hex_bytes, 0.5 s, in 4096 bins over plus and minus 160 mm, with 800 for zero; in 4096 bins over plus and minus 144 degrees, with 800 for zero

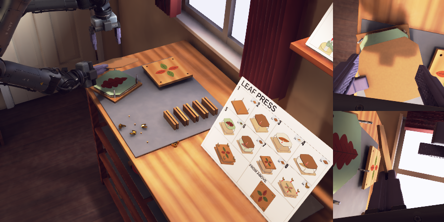R -249 880 1296, 62 19 76, -13 -93 34, 3. L -245 820 1390, 0 100 0, 88 0 47, 94. Base. Camera 1024, 0 65 76, 100 -1 0

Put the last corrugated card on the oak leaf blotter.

8FA67A7AD7F17F78EAFF5800800800800800800012800800800
